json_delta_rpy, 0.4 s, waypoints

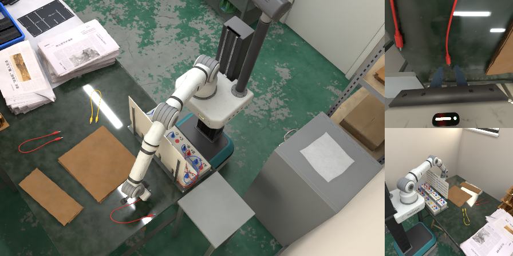R 612 181 51, -42 0 -91, 0 -100 0, 28. Base. Camera 1048 675 1888, -41 -28 -87, -70 70 10

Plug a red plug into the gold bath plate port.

{"arm": {"position": {"x": 2.1, "y": 0.3, "z": -36.6}, "rotation": {"roll": -0.4, "pitch": 0.6, "yaw": 0.5}, "grip": 0.21}}
